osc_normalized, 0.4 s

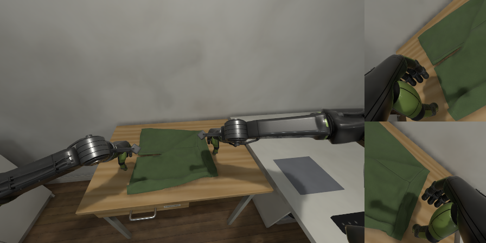R 492 -192 990, 0 0 -100, 100 -1 0, 49, tips 15 15 124, 21 79 125, 4 79 125, -13 80 122, -27 81 109. L 460 190 985, 0 2 -100, -100 1 0, 50, tips 15 -14 125, 21 -79 125, 4 -79 126, -13 -79 122, -28 -81 109. Base. Head -6 38. Camera 110 -9 1451, 79 -8 -61, -11 -99 0

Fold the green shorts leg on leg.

[0.002, 0.001, -0.192, 0.000, 0.000, 0.000, -0.03, 0.000, 0.000, 0.000, 0.000, 0.000, 0.000, 0.000, 0.000, 0.000, 0.000, 0.000, 0.000, 0.000, 0.000, 0.000, 0.001, 0.002, -0.190, 0.000, 0.000, 0.000, -0.04, 0.000, 0.000, 0.000, 0.000, 0.000, 0.000, 0.000, 0.000, 0.000, 0.000, 0.000, 0.000, 0.000, 0.000, 0.000, 0.000, 0.000, 0.000, 0.000, 0.000]
